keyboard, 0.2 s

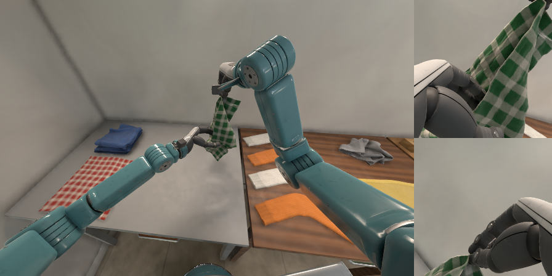R 54 205 438, -9 91 42, -19 -42 89, 0, tips 15 43 125, 22 52 126, 4 46 125. L 36 368 388, 95 31 10, 7 9 -99, 31, tips 15 -24 125, 21 -70 125, 4 -70 125. Base. Head -9 43. Camera 1411, 0 68 73, 100 0 0

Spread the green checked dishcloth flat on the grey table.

L> x11 thumb 0 -3 0 index 0 3 0 middle 0 3 0
